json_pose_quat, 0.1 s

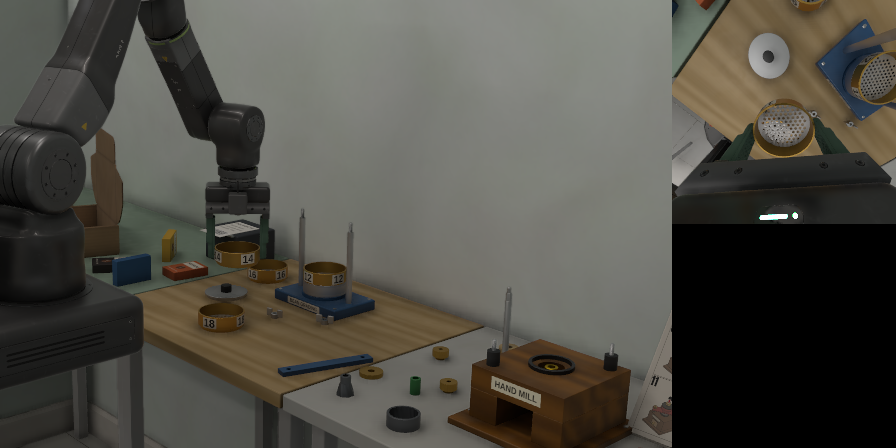R 481 56 117, 0 0 -100, 79 -62 0, 79. Base. Camera -674 -1419 658, 66 70 -25, 73 -68 3
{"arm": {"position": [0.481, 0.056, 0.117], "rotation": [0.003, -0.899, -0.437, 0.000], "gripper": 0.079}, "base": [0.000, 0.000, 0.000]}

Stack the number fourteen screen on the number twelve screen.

{"arm": {"position": [0.522, 0.025, 0.118], "rotation": [-0.001, -0.899, -0.437, -0.001], "gripper": 0.069}}
